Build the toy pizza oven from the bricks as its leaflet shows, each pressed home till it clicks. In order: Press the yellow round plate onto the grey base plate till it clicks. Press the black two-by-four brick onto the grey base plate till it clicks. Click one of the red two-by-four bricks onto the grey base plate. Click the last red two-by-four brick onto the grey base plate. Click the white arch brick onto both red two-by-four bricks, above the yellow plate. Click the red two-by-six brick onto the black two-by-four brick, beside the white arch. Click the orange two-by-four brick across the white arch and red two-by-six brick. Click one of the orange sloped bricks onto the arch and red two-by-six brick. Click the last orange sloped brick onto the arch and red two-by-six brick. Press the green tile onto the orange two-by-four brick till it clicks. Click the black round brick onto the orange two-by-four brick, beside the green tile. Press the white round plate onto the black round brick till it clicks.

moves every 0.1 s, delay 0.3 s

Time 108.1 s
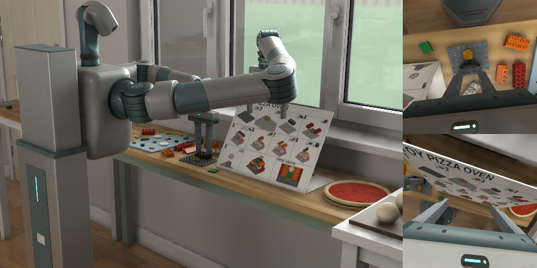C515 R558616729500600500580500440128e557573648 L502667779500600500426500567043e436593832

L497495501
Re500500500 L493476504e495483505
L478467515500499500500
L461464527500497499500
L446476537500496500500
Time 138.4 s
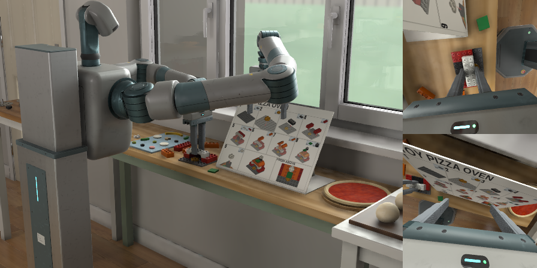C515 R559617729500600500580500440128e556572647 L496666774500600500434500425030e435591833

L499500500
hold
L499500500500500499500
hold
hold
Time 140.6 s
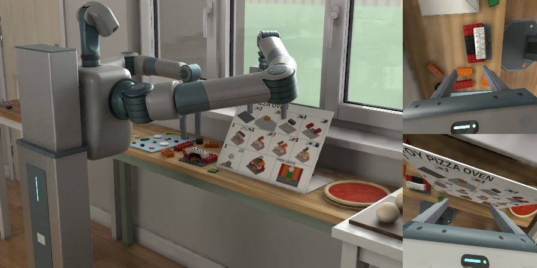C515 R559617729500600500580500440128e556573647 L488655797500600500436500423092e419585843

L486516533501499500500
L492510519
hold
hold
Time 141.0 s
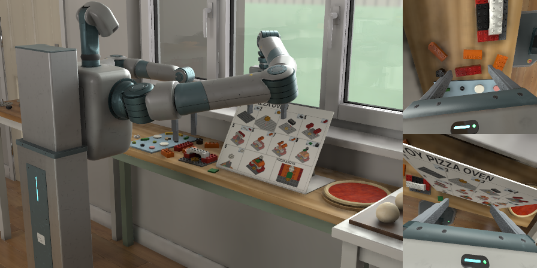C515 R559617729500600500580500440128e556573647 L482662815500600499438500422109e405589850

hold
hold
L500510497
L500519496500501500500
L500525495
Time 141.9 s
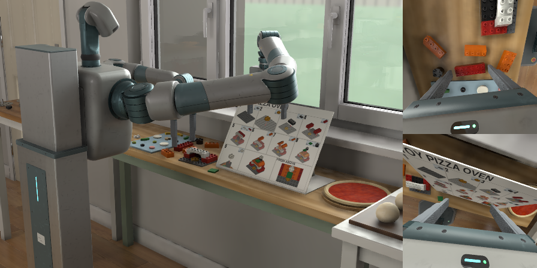C515 R559617729500600500580500440128e556573647 L481669817500600500438500422109e403593851

L499501500
hold
L498500500500500500473
hold
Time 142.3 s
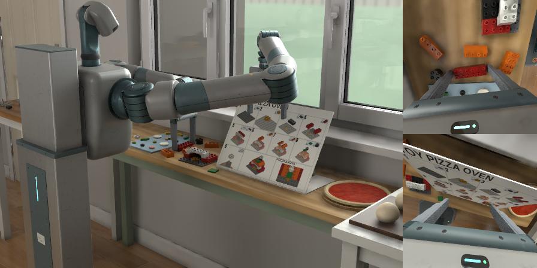C515 R559617729500600500580500440128e556572647 L481672817500600500438500422109e403595851

hold
hold
hold
hold
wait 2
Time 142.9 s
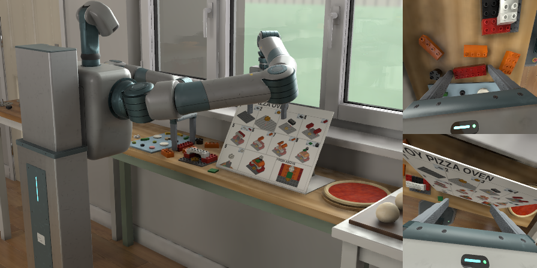C515 R559617729500600500580500440128e556572647 L481672817500600500438500422109e403595851

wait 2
L499490500
L499480499500499500500
L501467497500492500500
L502459494500484500500
L507457487500472500500
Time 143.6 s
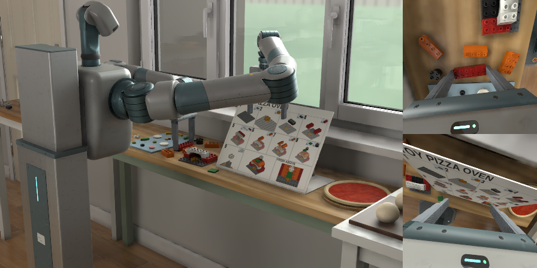C515 R559617729500600500580500440128e556572647 L481672817500600500438500422094e403595851

L511460479500464500500e519478492
L517469469500458500500e529480487
L521477463500456500500e534484484
L523487459499455500500e538490481
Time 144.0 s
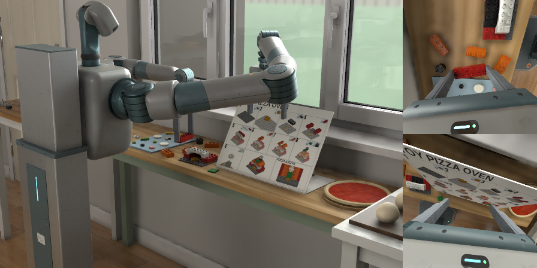C515 R559617729500600500580500440128e556572647 L482661816500600500449500414094e404589851

L524493458499455500500e538495480
L524499457499455500500e539497478
L524502457500455499500
L524506457500455499500
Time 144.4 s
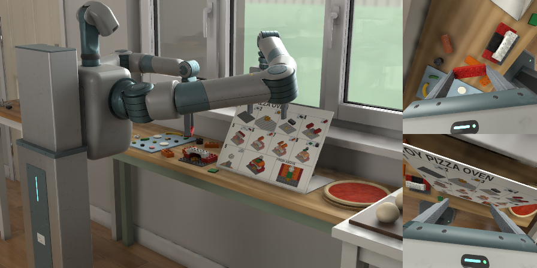C515 R559617729500600500580500440128e556573647 L488652805500600500495500400094e414583846

L523509459500456499500
L518514466500461500500
L512516476500468500500
L506512486500480499500
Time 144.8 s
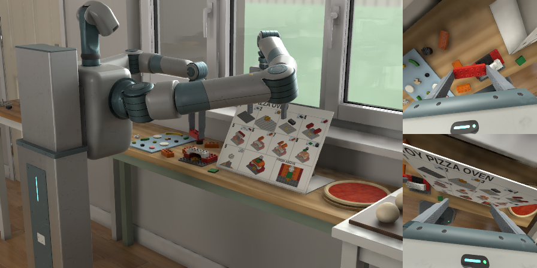C515 R559617729500600500580500440128e556572647 L496653791500600500543500410094e426582839

L502507494500489499500
hold
hold
hold
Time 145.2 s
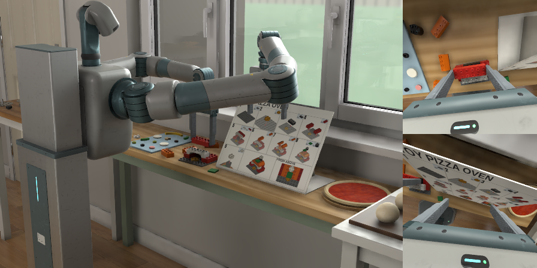C515 R559617729500600500580500440128e556572647 L501658782499600500574501433094e434584833

hold
L499500497499501500500
L499502495499502500500
L499507495
L499511497
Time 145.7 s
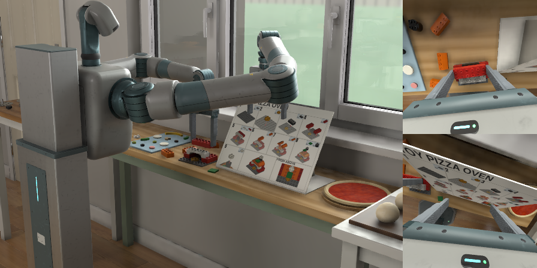C515 R559617729500600500580500440128e556572647 L502658781500600500576500435094e434585833

L499513499
L498512499
L498509499
L498507499
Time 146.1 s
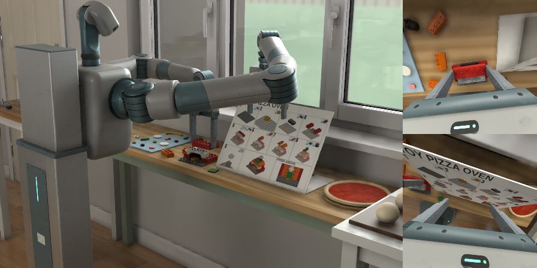C515 R559617729500600500580500440128e556572647 L502660780500600499575500434094e435586833

L499505500
L499505500
L499505500e501500499
L499505500e500500500
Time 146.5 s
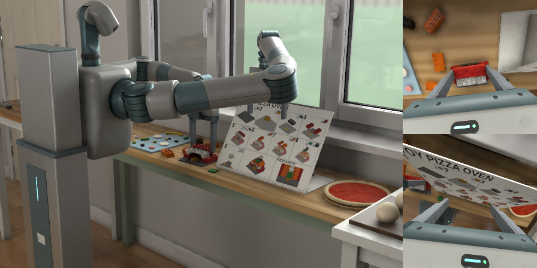C515 R559617729500600500580500440128e556572647 L502664780500600499575500434094e435589833

Le501499499
hold
hold
hold
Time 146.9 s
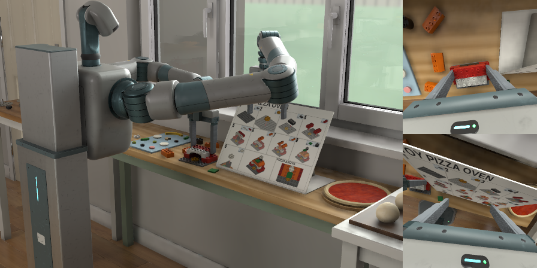C515 R559617729500600500580500440128e556572647 L502665780500600500575500434094e435589833

hold
L499503500500500500510
L499503500500500500508
hold
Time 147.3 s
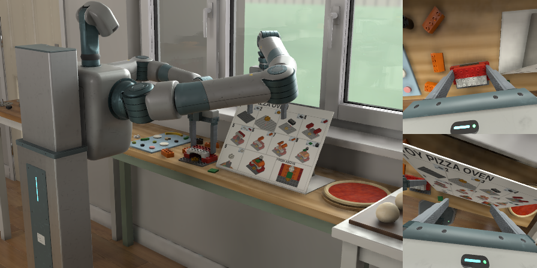C515 R559617729500600500580500440128e556573647 L502665780500600500575500434094e435588832

hold
L498489500
L498474500
L499469500
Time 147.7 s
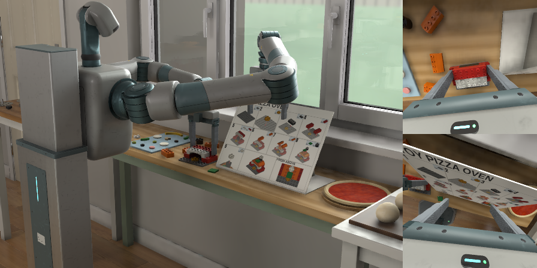C515 R559617729500600500580500440128e556573647 L502666780499600500575500434102e435589832

hold
L499492499500500500472
L499503500
L499510500
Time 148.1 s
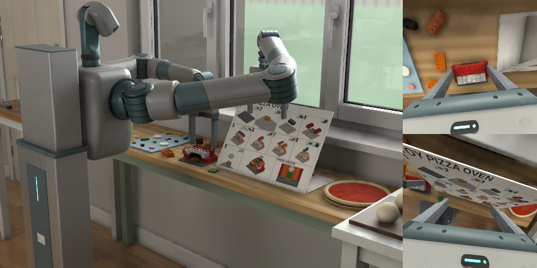C515 R559617729500600500580500440128e556573647 L502660780500600500575500434102e435586833

L498515500
L498517500
L498517500
L498519500
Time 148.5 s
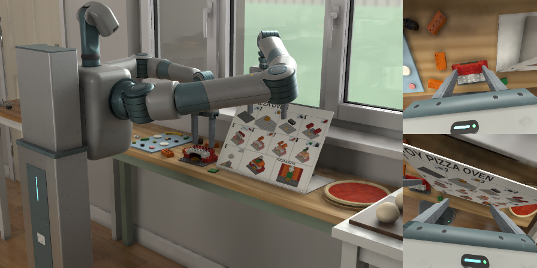C515 R559617729500600500580500440128e556573647 L502660780500600500575500434074e435585832

hold
hold
hold
hold
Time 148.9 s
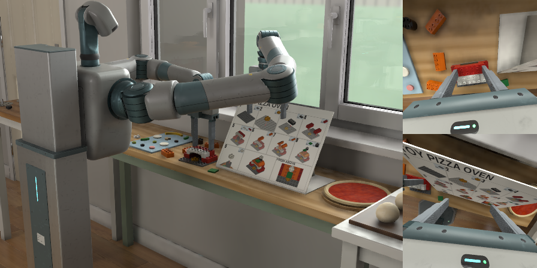C515 R558616729500600500580500440128e556573647 L502662780500600500575500434074e435587832

L498496500
L494478501500501500500
L476470508500504500500
L456469514500508499500
L438484520500513499500e452490533
L431499523499517500503e445499535
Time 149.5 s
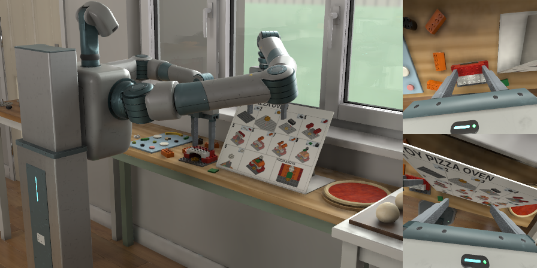C515 R559617729500600500580500440128e556573648 L502662780499600500575500434074e435587832

L430510524500520501500e442505534
L433517523500521501500e444511529
L444522518500519501500
L458524513500516501500
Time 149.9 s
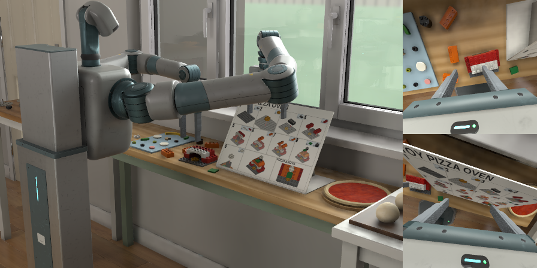C515 R558616729500600500580500440128e556572647 L486654785501600500567500426077e422582842

L475518508
L488511504
hold
hold
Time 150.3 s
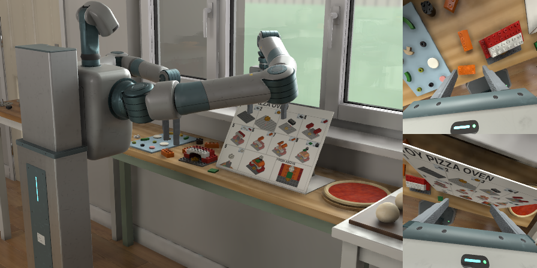C515 R559617729500600500580500440128e556573647 L467661792501600500550500413077e406586850

L499499500500500500500
hold
L499505500
L499515499
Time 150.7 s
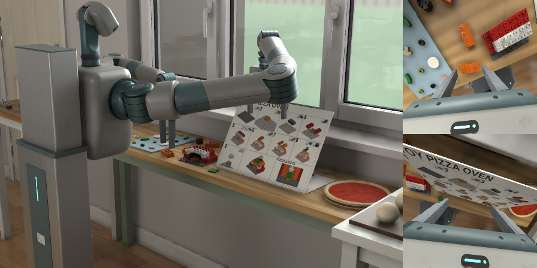C515 R559617729500600500580500440128e556573647 L465663793500600500546500411077e403588851

L498523499
L499524499
L499518500
L499511500
L499505500
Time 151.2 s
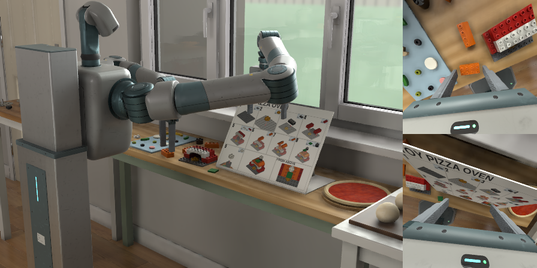C515 R559617729500600500580500440128e556573647 L465668793500600500546500411077e403590851

hold
hold
hold
L499499500500500500473
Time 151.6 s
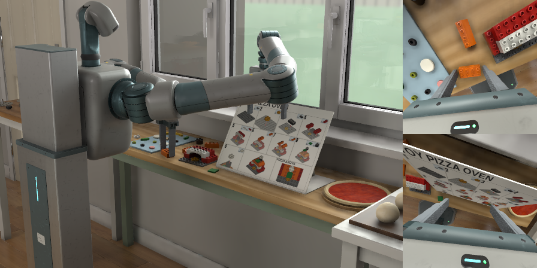C515 R559617729500600500580500440128e556573647 L465672793500600500546500411077e404594851

hold
hold
hold
hold
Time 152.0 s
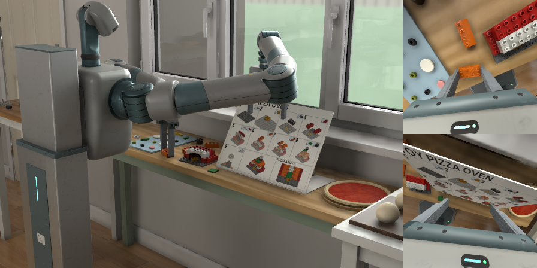C515 R559617729500600500580500440128e556573647 L465672793500600500546500411062e404594851

hold
L498491500
L499481499500502500500
L504468498500507500500
L511462495500515500500
L522463490500525500500
L531468486500533500500e531479486
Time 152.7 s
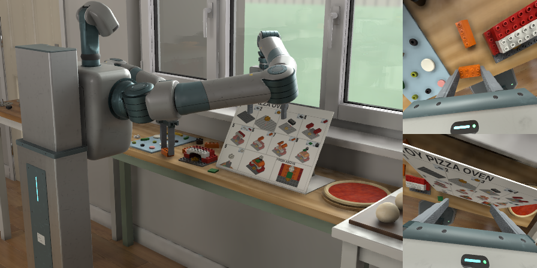C515 R559617729500600500580500440128e556573647 L465670793500600500546500411062e404593851

L538477483500539500500e538486482
L543483482500541499500e539488480
L544489480500541499500e540495478
L545492480500541499500
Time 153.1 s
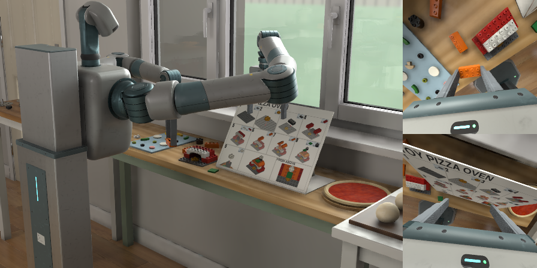C515 R559617729500600500580500440128e556573647 L470659790500600500525500403062e409586849

L545496480500541499500
L544500481500540499500
L536507484500536499500
L526512489500529499500
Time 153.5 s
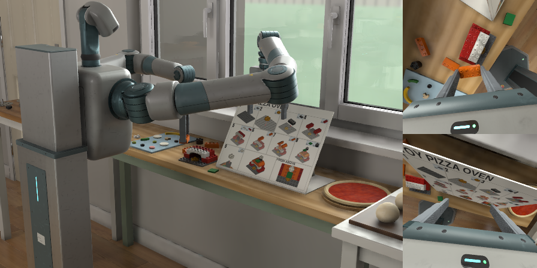C515 R559617729500600500580500440128e556573647 L484655784499600500479500402062e422582842

L514511493500519499500
hold
hold
hold
